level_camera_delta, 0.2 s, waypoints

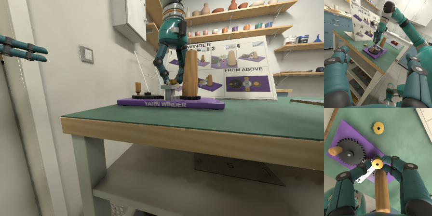R 33 -29 334, 1 100 0, 86 -1 51, 23, tips 0 -23 145, 12 17 146, -12 17 146. L -301 -113 238, 95 7 29, 30 -33 -90, 126, tips 0 75 145, 12 -74 147, -12 -74 147. Base. Camera 43, 0 18 98, 100 0 0

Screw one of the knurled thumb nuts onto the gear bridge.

R500500500499444500499t500501500i500499500m500499500 B500500500
